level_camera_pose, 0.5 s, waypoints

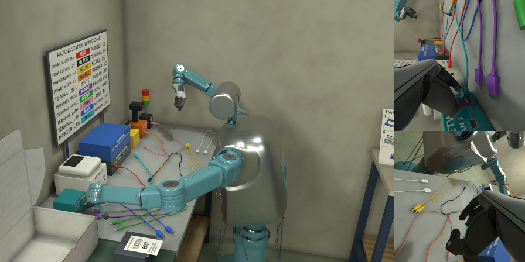R -78 776 2095, -25 96 -7, 32 1 -95, 12, tips 18 28 107, 17 66 108, 7 44 74. L -405 935 1379, -64 73 26, -32 6 -95, 2, tips 18 -35 123, 16 -59 126, 6 -45 63. Base. Camera 974, 2 40 92, 100 -4 0
R480694774475596493532501405012t500500500i500500500m500500500 L399734595436573526468506405002t500500500i500500500m500500500 B500500500

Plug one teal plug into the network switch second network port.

R480694774475596493532501405013i500501500 L395734595437572528465506407000t503465481i509539477
